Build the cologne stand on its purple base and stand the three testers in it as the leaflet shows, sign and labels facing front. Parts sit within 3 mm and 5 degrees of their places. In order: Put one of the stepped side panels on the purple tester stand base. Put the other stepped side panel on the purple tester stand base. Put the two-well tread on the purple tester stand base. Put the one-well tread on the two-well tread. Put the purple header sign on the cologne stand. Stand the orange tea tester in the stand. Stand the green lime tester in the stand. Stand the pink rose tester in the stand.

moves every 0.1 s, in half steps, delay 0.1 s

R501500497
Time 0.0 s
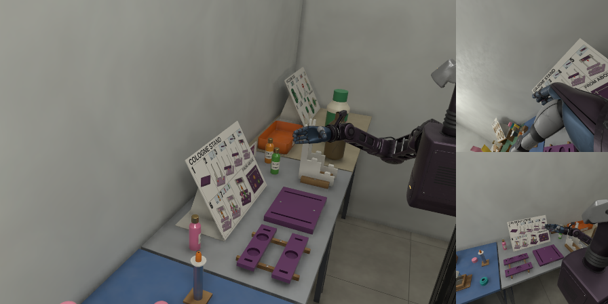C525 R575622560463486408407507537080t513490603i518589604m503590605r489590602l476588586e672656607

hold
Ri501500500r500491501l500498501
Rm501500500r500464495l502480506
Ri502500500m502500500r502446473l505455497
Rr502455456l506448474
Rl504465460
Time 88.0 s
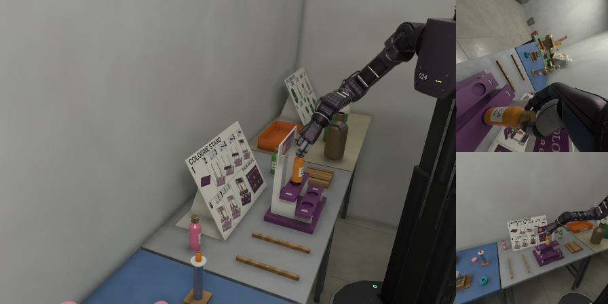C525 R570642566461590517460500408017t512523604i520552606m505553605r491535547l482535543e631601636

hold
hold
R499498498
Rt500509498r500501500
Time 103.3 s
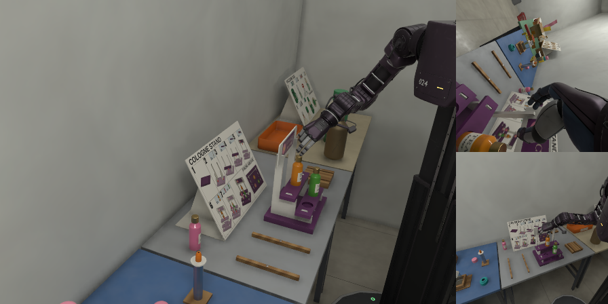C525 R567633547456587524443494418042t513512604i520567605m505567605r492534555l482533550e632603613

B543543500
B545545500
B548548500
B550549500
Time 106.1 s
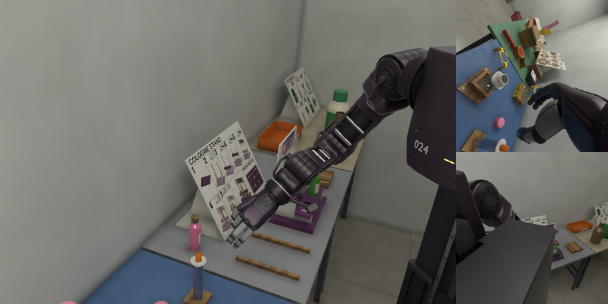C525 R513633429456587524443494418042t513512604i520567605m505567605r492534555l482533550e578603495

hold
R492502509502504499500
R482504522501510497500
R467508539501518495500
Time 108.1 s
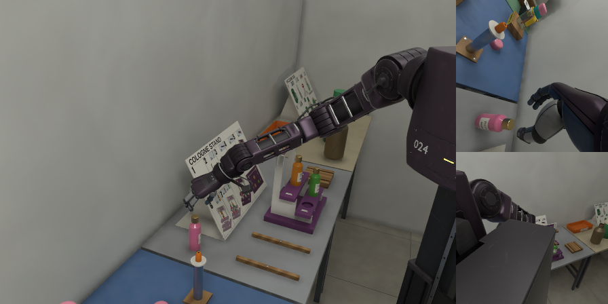C525 R484659500476589540415501447042t513512604i520567605m505567605r492534555l482533550e572590507

R495530512
R499516503
R501508497
hold
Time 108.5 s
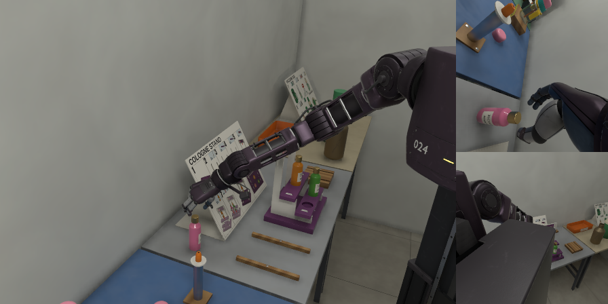C525 R483664502476588540415500447042t513512604i520567605m505567605r492534555l482533550e570591505

R501500497
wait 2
R500508500t500503500i500499500
R500520500t500507499i500497500m500497500r500500499l501500498
R497532502498500501500t500505500i500495500m500496500r500500501l501500500
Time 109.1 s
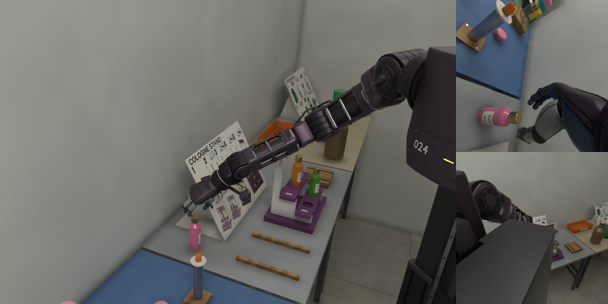C525 R483664502475588540415500447042t513512605i520567605m505567605r492534555l482533550e570591505

R496536505t500504500i500495500m500496500
R496528505t500503500i500495500m500496500r500500501
R499518503t500503500i500495500m500496500
R500508500t500503500i500495500m500496500
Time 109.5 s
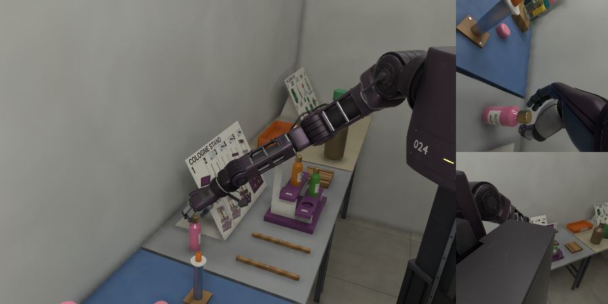C525 R482671504475588539415499447031t513518604i520561605m505563605r492534556l483533550e566593502

R502504499t500503500i500495500m500496500
R502502496t500503500i500495500m500496500
R501502497t500504500i500495500m500496500
Rt500498500i500495500m500496500
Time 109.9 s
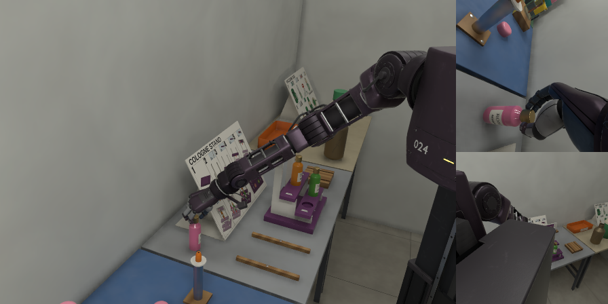C525 R482673504475588539415499447021t513522604i520555605m505557605r492534556l483533550e565593501

Rm500496500
Ri499500500m500496500
Ri500501500m500496500
Rm500496500
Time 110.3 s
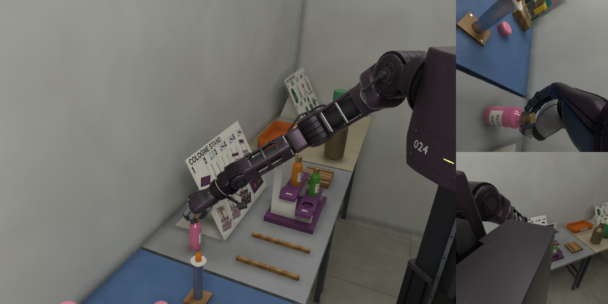C525 R482673504475588539415499447020t513519604i520552606m505553605r492534556l483533550e565593501

Rt500501500i500499500m500501500
Rt500507499i500496499m500499499r500500499l500500499
Rt500510499i499495499m500498499r500500497l500500498
Rt500505499i500497499m500498499
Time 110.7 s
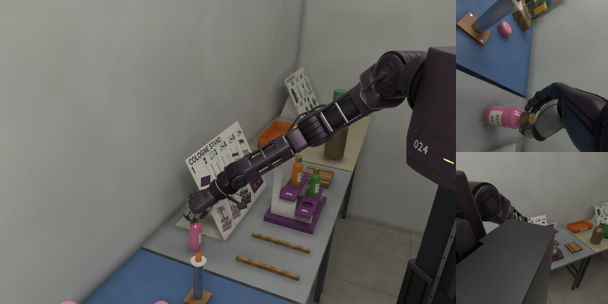C525 R482673504475588539415499447019t513520604i520551605m505552605r492534556l482533550e565593501

Rt500504499m500497499l500500498
R503492498t500504499r500500498l500500498
R503478498t501506499i499496499m500496499r500500498
R502460499r500500498l501500498
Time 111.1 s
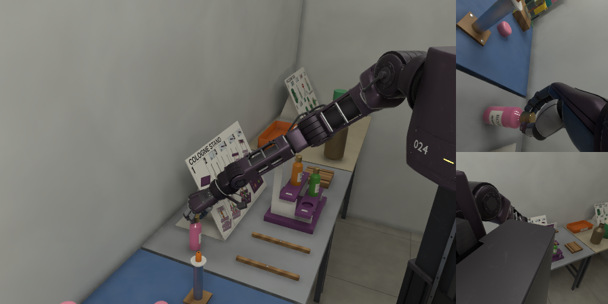C525 R482672504475589539415500447018t513521604i520550605m505552605r492534552l482533547e566593502

R503444498
R511432499500504500500t500507498r500501498l500501498
R524422502500510500500t500508498m500496498
R536414507500514500500t500509498m500495498r500501498
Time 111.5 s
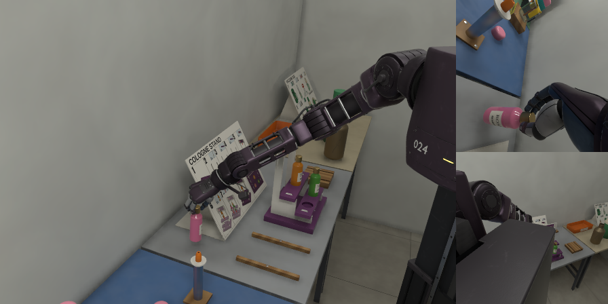C525 R483663504476589539415500448017t513521604i520550605m505552605r492534551l483533546e570590506

R547408510500516500500t500509498i499496499r500501498l500501499
R551404512500518500500l500501498e560466537
R554400513500520500500m499495498
R555402515500522500500
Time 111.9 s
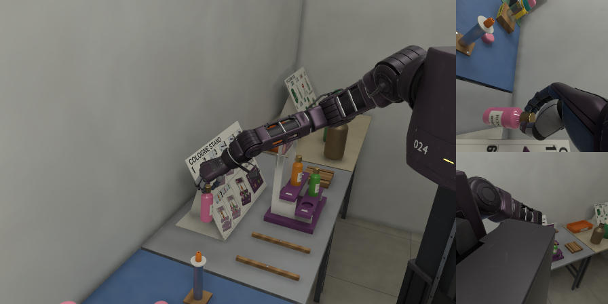C525 R491644506480589542409499458017t513521604i520550605m506552605r492535548l482534544e582583514

R556404517499522498500r499501499
R561408523499522498500
R564412528499520498500
R571420535499520498500e571502492
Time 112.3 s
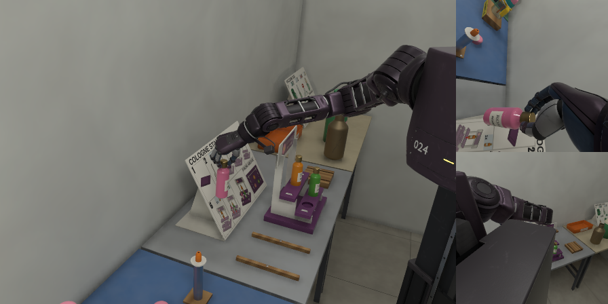C525 R505623511487589543404499473017t513521604i519550605m505551605r491536547l482535543e598576519

R575428542499520498500e573528474
R582442550499520498500e578526471
R586458554501520497500e575518471
R592478556501518497500e579520461
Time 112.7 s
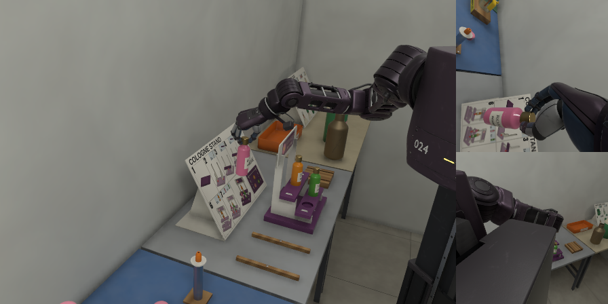C525 R521609520493590544401499486017t513521604i519550605m505551605r491536547l482535543e614580514

R597498553499518498500e586518453
R599516545499518498500e584528441
R601528539500516500500e578530430
R597538532500514500500e567538420
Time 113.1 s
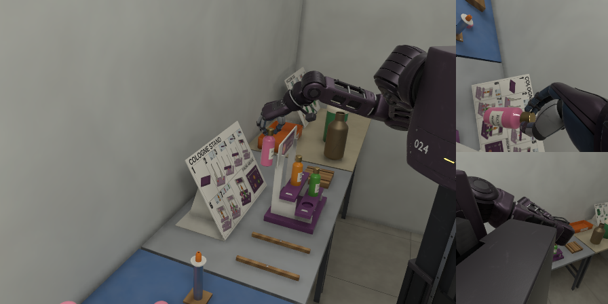C525 R541609531499590544400499498017t513521604i519550605m505551605r491536547l482535543e631585502

R595546529499514498500t499509498e561528421
R593556525499514498500
R589560527499514498500
R583564528499512498500
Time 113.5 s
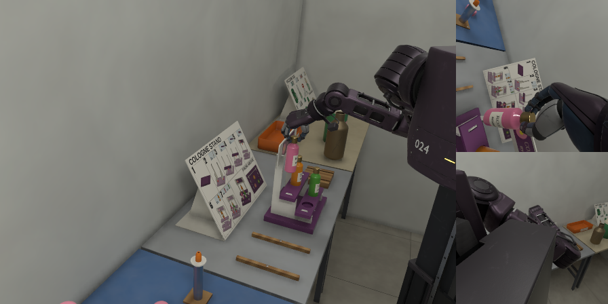C525 R558618536502590543400499507017t513521604i519550605m505551605r491536547l482535543e640589490

R578572531500512500500
R565580532500508500500
R548590535
R529592534502502499500
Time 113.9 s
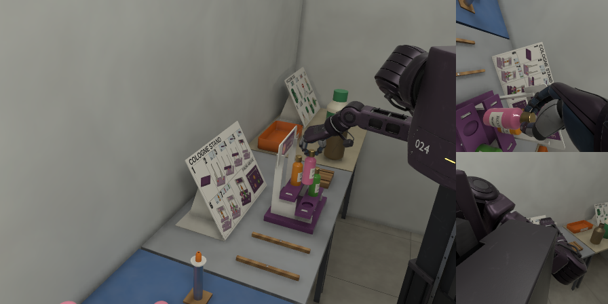C525 R575632543506590542401499514016t512521604i519550605m505551605r491536547l482535543e647588481

R515586531502502499500e474524508
R506570519
R502548508
R500528500
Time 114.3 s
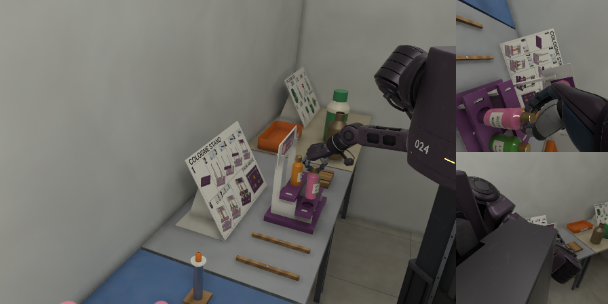C525 R579650549507590542401500515016t512521604i519550605m505551605r491536547l482535543e643592482

R500512496
hold
R498500497
hold
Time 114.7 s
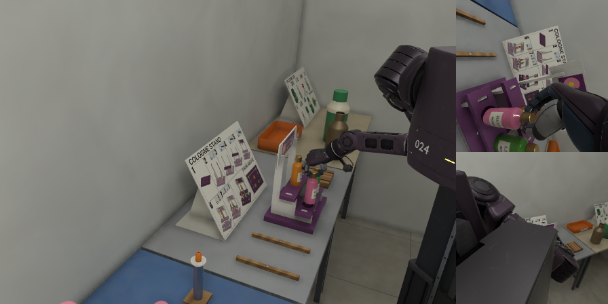C525 R579654550507590543401500515016t512521604i519550605m505551605r491536547l482535543e642593482

R499498498
hold
hold
R497500495
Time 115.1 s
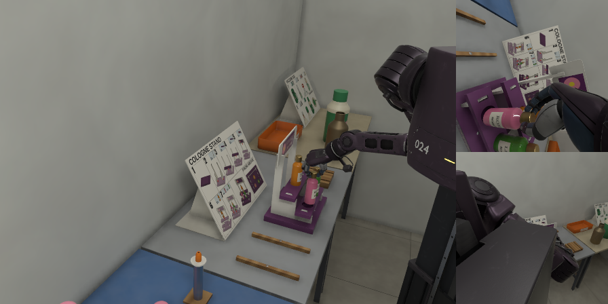C525 R579654550507590543401500515016t512521604i519550605m505551605r491536547l482535543e642593482

R494502494499498503500
R493504495
R494504497501496502500
R495504496
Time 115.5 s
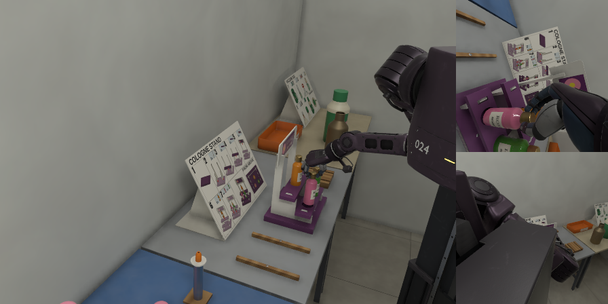C525 R579655550505590542401499515016t512521604i519550605m505551605r491536547l482535543e641593483

R497504495
R498506497
R498510497
R499510498
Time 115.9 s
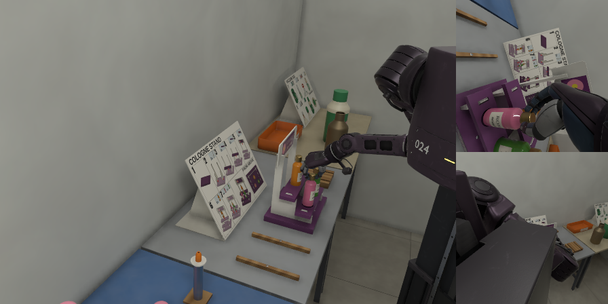C525 R578657549504590543401498513016t512521604i519550605m505551605r491536547l482535543e641593483

R499508498
R498508497
R500508496
R500506496
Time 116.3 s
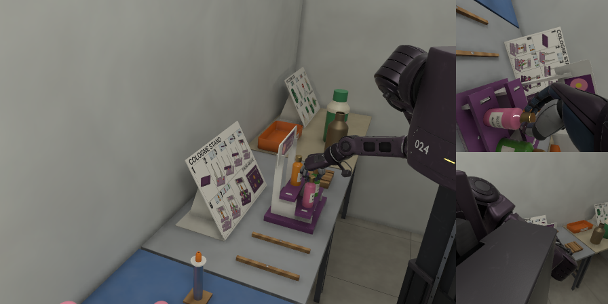C525 R578659549504590543401498513016t512521604i519550605m505551605r491536547l482535543e640594483

hold
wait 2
Rt500505499i500498499m500497499
R499498498t500501500i500499500m500499500
Rt500498500i500502500m500502500
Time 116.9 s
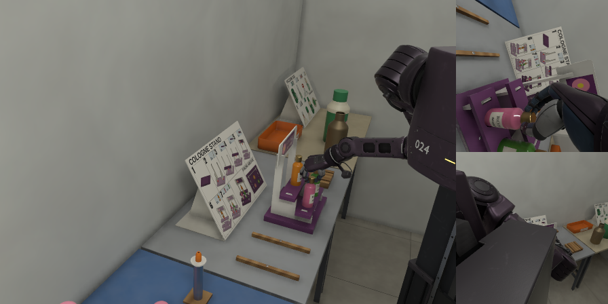C525 R578659549504590543401498513017t512521604i520550605m505552605r491536547l482535543e640594483

Rt500496500i500504500m500504500
Rt500492500i500513500m500511500r500500501l500500501
Ri500512500m500510500l500499503
Rt501498500i500508500m500507500r500498505
Rr500499503l501499504
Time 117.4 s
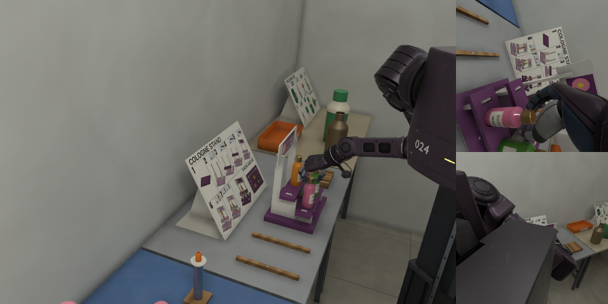C525 R578659549504590543401499513033t512514604i520560606m505561605r491536548l481534544e640594483

Rr501497504
R498498497r501499503l500500502
Rt500501500
Rr500500502l500500501
Rr499501502l501499502
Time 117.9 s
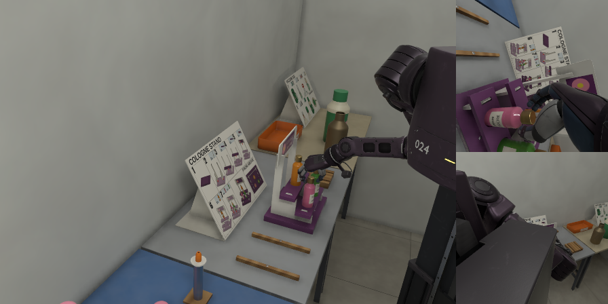C525 R578659549504590543401498513034t513516604i520563605m505563605r492533554l482533548e640594483

hold
Rl500500501
R497490495
R498476492
R498458488
R495440482
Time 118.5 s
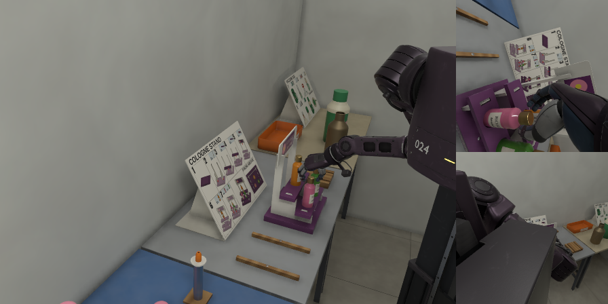C525 R578656549504590543401499513034t513516604i520563605m505563605r491534555l482533550e642593482

R481434474495502496500
R459434461491506492500e489512497
R435442447488510486500t500492500i500508500m500508500
R421454439487514482500
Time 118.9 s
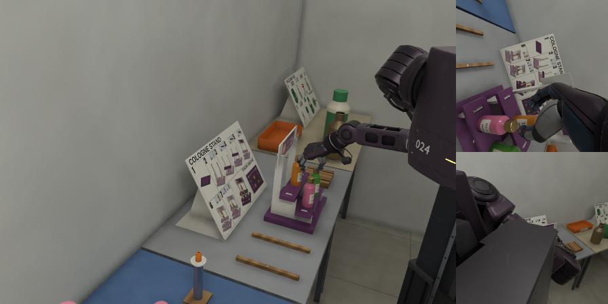C525 R574645544507591540401502515034t513516604i520563605m505563605r491534555l482533550e643593481

R416476430496518481500
R420504421510520485500e438550492
R446528425519514496500e473530481
R480544438519500510500e516508463
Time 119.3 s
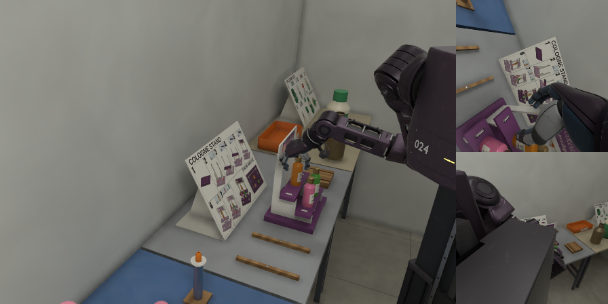C525 R557641529523590537405513528049t513508604i520570605m505571605r491534555l482533550e630603480

R521540460512486516500
R555520483501478518500
R563502501495478515500
R551496508494484510500e555444508
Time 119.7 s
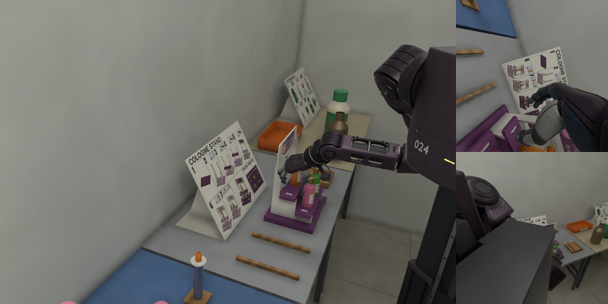C525 R562647522511589544402502520050t513508604i520570605m505571605r491534555l482533550e643595475

R529496506497492506500e532468503
R513496502499496503500e514484501
hold
hold
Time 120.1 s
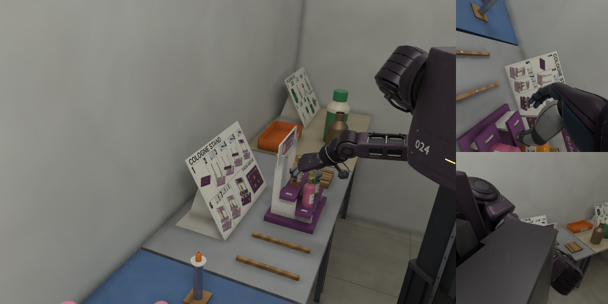C525 R567646523504590543401498514050t513508604i520570605m505571605r491534555l482533550e647591475

hold
hold
hold
hold
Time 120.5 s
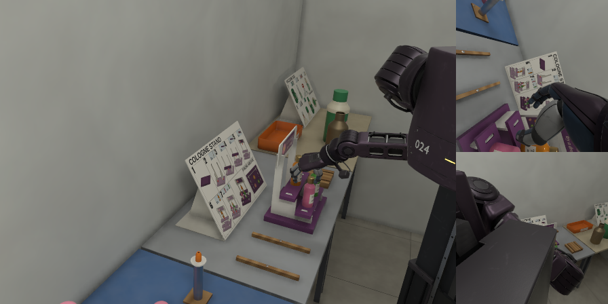C525 R568646524504590543401498514050t513508604i520570605m505571605r491534555l482533550e647591475

hold
hold
hold
hold
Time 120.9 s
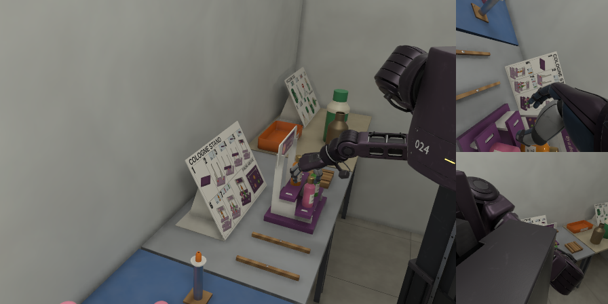C525 R568646523504590543401498514050t513508604i520570605m505571605r491534555l482533550e647591476

done
